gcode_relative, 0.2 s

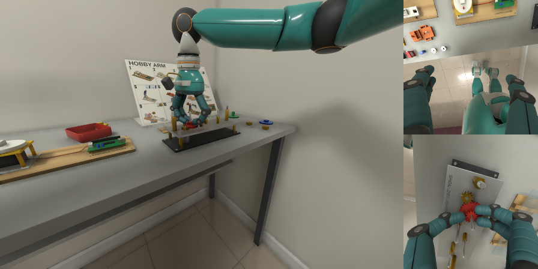R 551 -166 831, 5 -2 -100, 87 49 3, 16, tips 0 -18 129, 12 14 130, -12 16 131. L 354 181 1042, -1 0 -100, 0 -100 0, 126, tips 0 75 145, 12 -74 147, -12 -74 147. Base. Camera 179 -38 939, 86 -38 -34, -40 -91 0

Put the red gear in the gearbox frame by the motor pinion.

T1 G91 G1 X-0.1 Y0.1 Z13.5 A0.0 B0.0 C0.0 S26.2
T1 M100 (thumb) 0.0 -2.1 0.0
T1 M100 (index) 0.0 4.6 0.1
T1 M100 (middle) 0.0 2.8 -0.1
